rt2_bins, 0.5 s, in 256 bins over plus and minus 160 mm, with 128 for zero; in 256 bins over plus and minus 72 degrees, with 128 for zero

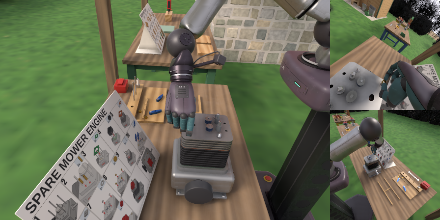R 482 231 228, -10 2 -99, 1 100 2, 2, tips 18 34 106, 19 57 109, 7 45 63, -10 43 56, -22 42 51. Base. Camera 527 687 628, 4 -81 -59, -100 -6 3

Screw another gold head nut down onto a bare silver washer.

0 129 128 125 129 131 128 254 128 128 128 128 128 128 128 128 128 128 128 128 128 128 128 128 128 128
